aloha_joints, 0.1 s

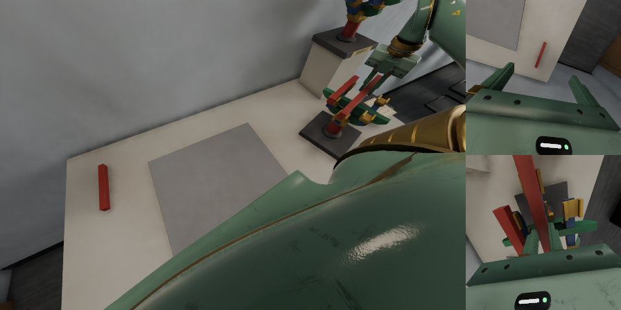R joints 115 106 -101 79 -136 118 15, 248 -705 225, 0 0 -100, -99 -15 0, 19. L joints 140 41 -114 90 163 -120 85, 470 249 440, 0 0 -100, 0 100 0, 110. Torso joints 352. Base. Head -34 59. Camera 117 -39 572, 43 -29 -85, -57 -82 0
[2.445, 0.724, -1.988, 1.574, 2.840, -2.098, 1.484, 1.00, 2.006, 1.852, -1.762, 1.380, -2.375, 2.061, 0.258, 0.17, 0.352, 0.000, 0.000, 0.000, -0.601, 1.024]

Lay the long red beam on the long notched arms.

[2.445, 0.724, -1.988, 1.574, 2.840, -2.098, 1.484, 1.00, 2.011, 1.853, -1.783, 1.381, -2.359, 2.038, 0.272, 0.00, 0.352, 0.000, 0.000, 0.000, -0.600, 1.024]
